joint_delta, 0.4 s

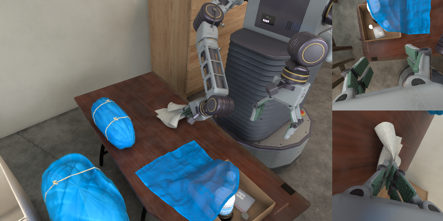R joints 83 -11 -122 49 -99 108 63, 586 -53 52, -3 -78 -63, -2 -63 78, 3. L joints 123 61 -125 108 -86 72 -131, 582 315 236, 21 1 -98, 9 -100 0, 92. Torso joints 46. Camera 1156 531 724, -48 -61 -63, -78 62 0

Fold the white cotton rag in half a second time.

R454446478422488506487497
